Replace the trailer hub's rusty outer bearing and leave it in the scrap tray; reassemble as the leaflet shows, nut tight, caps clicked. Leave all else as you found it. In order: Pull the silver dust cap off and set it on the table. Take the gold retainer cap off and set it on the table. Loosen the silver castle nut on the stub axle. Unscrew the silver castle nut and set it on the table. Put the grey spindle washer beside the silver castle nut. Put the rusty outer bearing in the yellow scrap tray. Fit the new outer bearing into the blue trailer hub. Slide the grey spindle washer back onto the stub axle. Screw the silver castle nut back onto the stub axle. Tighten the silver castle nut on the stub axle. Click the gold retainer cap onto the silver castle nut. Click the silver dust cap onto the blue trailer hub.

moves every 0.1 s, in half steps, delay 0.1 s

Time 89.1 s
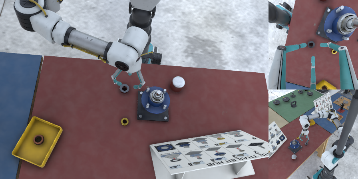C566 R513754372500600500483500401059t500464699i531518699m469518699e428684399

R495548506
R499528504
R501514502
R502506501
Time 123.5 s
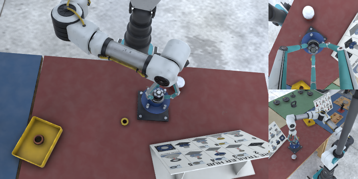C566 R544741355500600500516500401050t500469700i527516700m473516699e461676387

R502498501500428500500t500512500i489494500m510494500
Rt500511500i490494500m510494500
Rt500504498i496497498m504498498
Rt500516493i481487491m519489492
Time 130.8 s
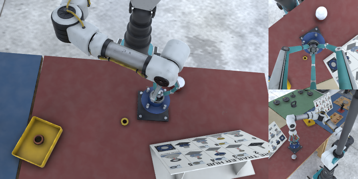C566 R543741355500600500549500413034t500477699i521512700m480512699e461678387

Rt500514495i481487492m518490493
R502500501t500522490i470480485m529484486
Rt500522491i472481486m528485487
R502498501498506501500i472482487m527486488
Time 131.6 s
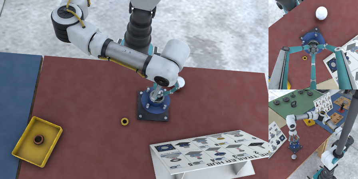C566 R544742355500600500540500408030t500478698i519511699m482510698e461678387

R502498501500646500500
R502498501500646500500
R502498501500648500500t500525491i468480485m530484486
R502496501500648500500t500528490i464478482m534481484
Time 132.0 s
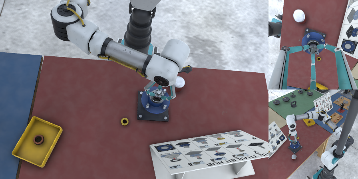C566 R544742355500600500465500406030t500478698i519511699m482510698e461676387

R502496501500648500500t500531488i461476479m538479481e501486502
R502496501500648500500
R502496499500648500500
R502498499500648500500
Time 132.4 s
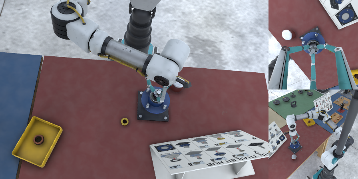C566 R544742355500600500408500461029t500479698i519511699m482510698e461674387

R502498499500648500500
R502496499500648500500e501482504
R502496499500648500500
R500496500500648500500
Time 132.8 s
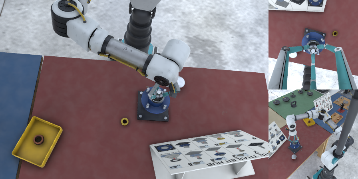C566 R544742355500600500408500540029t500479698i519511699m482510698e461672388

R500496500500648500500
R500496500500650500500
R500496500500650500500
R500496500500648500500e502476506
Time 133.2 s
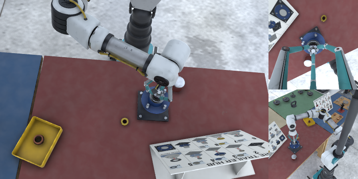C566 R544742355500600500465500594029t500479698i519511699m482510698e461669388

R500496500500648500500i461474479m538479480
R501496502500648500500
R501496502500648500500
R501496502500648500500
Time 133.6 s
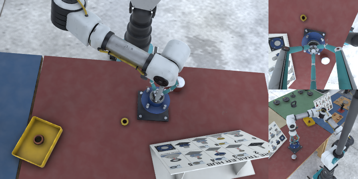C566 R544742355500600500544500590029t500479698i519511699m483511698e461665389

R501496502501648502500
R501496502501646502500t500524492i468479485m531482486
R501496502501620502500t500509498i487492496m512493496
R501496502500588500500t500499500i500501500m499500500
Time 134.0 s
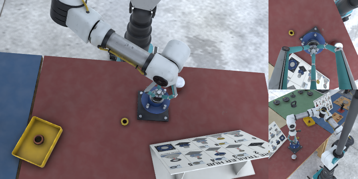C566 R544742355500600500595500530029t500479698i519511699m483511698e462661390

R501498504500550500500t500499500i501501500m499501500
R501498504t500498500m499501500
Rt500498500i501500500m499500500
Rt500495500i505503500m495502500
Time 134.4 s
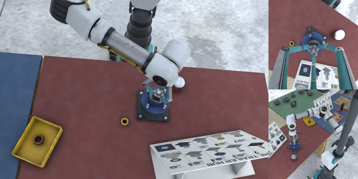C566 R544742355500600500600500491035t500477698i522512699m481513699e462659391

Rt500493501i506504500m492503500
R502498501
hold
R502498501500476500500t500499500
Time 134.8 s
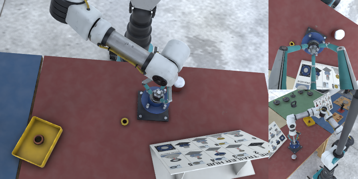C566 R543742355500600500600500491049t500470699i527515700m474516699e462659391

R502498501500434500500t500499500
R502498501500392500500
R502498501498366501500e494518495
R502498501498356501500
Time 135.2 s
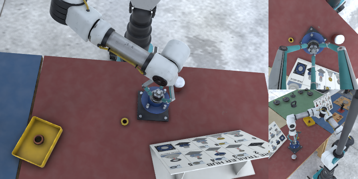C566 R543742355500600500596500527051t500469699i528516700m472516699e462662390

R503498503498354501500
R502498501500354500500
R502500501500352500500
R502498501500352500500
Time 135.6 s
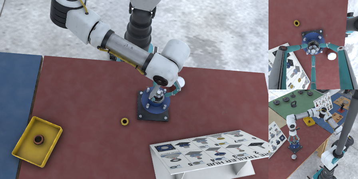C566 R544742355500600500557500582051t500469699i528516700m472516699e462664390

R502498501498352501500
R502498501498352501500
R502498501498352501500
R501500502500352500500
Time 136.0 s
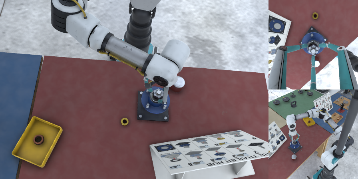C566 R544742355500600500469500595051t500469699i528516700m472516699e461669388

R502498501500352500500
R501498502500354500500
R503498503498354501500e499510498
R502498501498352501500
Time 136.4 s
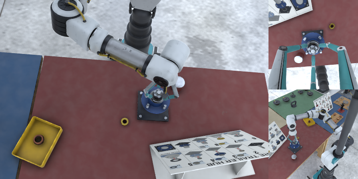C566 R544742355500600500410500544051t500469699i528516700m472516699e461672388

R502498501498352501500
R502498501500352500500
R502498501500352500500
R502498501500352500500
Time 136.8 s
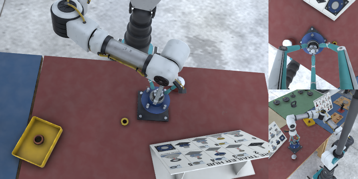C566 R544742355500600500403500475051t500469699i528516700m472516699e461673387

R502498501500352500500
R502498501500352500500
R503498503500352500500
R503500503498352501500
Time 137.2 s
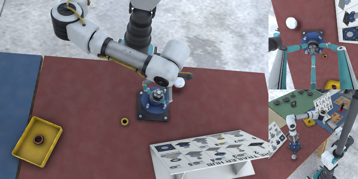C566 R544742355501600500452500412051t500469699i528516700m472516699e461676387

R502498501498352501500
R502498501498370501500t500505500i495497500m504497500
R502498501501400502500t500510500i490495500m509495500
R501500502501436502500t500511500i489494500m509494500
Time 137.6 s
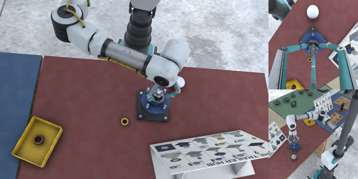C566 R544742355501600500529500404049t500470699i527515700m473516699e461678387

Rt500511500i490495500m509494500
R502498501500486500500t500504499i494496498m504497499
Rt500514494i481487491m518490493
Rt500526489i466478483m532482485
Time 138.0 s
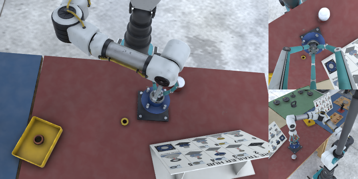C566 R544742355500600500554500416032t500478700i519513701m480511700e461678387

Rt500525490i469479485m530484486
R501496502500508500500t500523493i472481488m527486489
R501496502500546500500t500522493
R502496501500590500500i472481487
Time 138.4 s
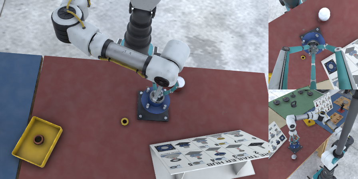C566 R544742355500600500554500416030t500479698i518512699m482510698e461679387

R502498501500624500500e501484502
R502498501500640500500
R502498501500646500500
R502498501500648500500i471482487
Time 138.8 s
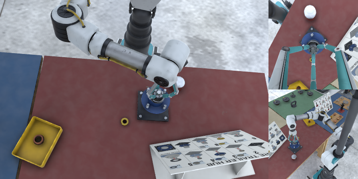C566 R544742355500600500502500400030t500478698i519511699m483511698e461677387

R502498501500650500500t500525491i467480484m530482486
R502498501501650502500t500529489i463478481m534480483
R502498499500650500500t500532488i460475479m538478481
R502496499500650500500
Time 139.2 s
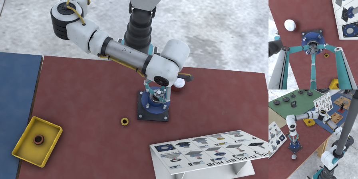C566 R544742355500600500428500430029t500478698i519511699m482511698e461675387

R502496499500650500500t500528490i464477482m534480484
R502496499500650500500t500532488i460475479m538478481
R502496499500648500500
R502496499500648500500
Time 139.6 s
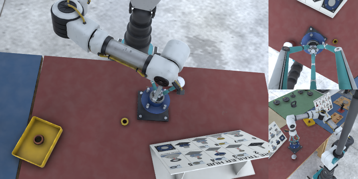C566 R544742355500600500400500505029t500479698i518511699m482510698e461673387

R502498499500648500500e497482505
R500498500500650500500
R500496500500650500500
R500496500500650500500
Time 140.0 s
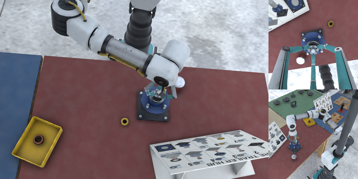C566 R544742355500600500435500576029t500479698i518511699m482511698e461670388

R500496500500650500500
R500496500500650500500
R500496500501650502500
R500496500501648502500e506472505
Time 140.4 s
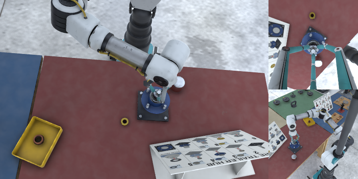C566 R544742355501600500511500599029t500479698i518511699m482511698e461667389

R501496502500648500500
R501496502500646500500
R501496502500634500500
R501496502500616500500
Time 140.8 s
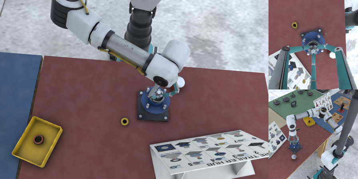C566 R544742355500600500580500561029t500479698i519511699m483512698e462663390

R501496502501590502500t500530488m535474481
R499496504500568500500i456479478m532473481
R500496506500542500500i454482478m529471482
hold
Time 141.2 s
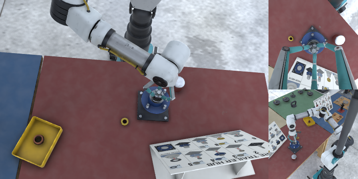C566 R544742354500600500600500510030t500479698i523507699m488514698e462660390

Ri451485478m526468482
Ri451486478m526466482
Ri450487478m525465482
Rt501530489i450488478m525464482
R502496506501494502500t500515495i474491492m515485493
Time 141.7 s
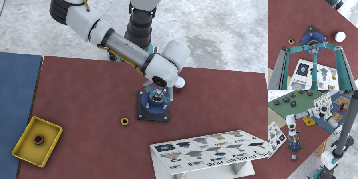C566 R544742354501600500600499501030t500479698i524506699m488516698e462660391

R502496506501478502500t500500499i500499500m501500500
R502496506500472500500t500499500i501500500m499500500
R502498506500478500500t500499500i501500500m499500500
R502498506t500499500i502500499m499500499
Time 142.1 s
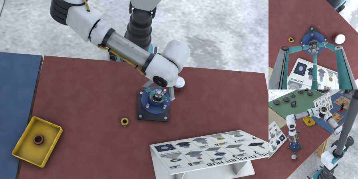C566 R544742354500600500599500511034t500477698i525507700m486517699e462660391

Rt500498500i502501500m499501499
Rt500491501i505506500m490502500
Rt500491501i503507500m487501501
Rt500494501i502507500m489499501
